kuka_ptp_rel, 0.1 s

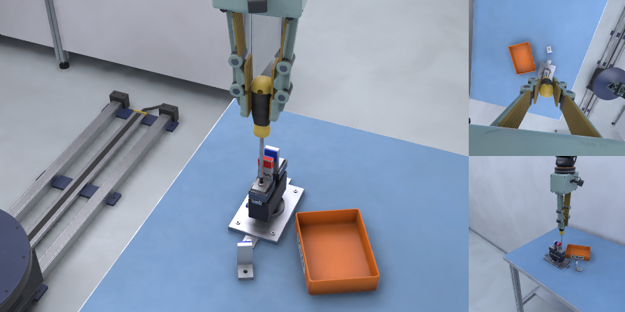R joints 3 44 73 0 63 -101, 954 -44 266, 1 0 -100, -99 -15 0, 30. Torso joints 166. Camera 1259 -828 881, -31 69 -65, 92 40 -1

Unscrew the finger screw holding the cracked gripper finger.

PTP_REL {A1 -0.03, A2 -0.04, A3 0.04, A4 -0.04, A5 -0.02, A6 -3.92}
GRIP(0.1)
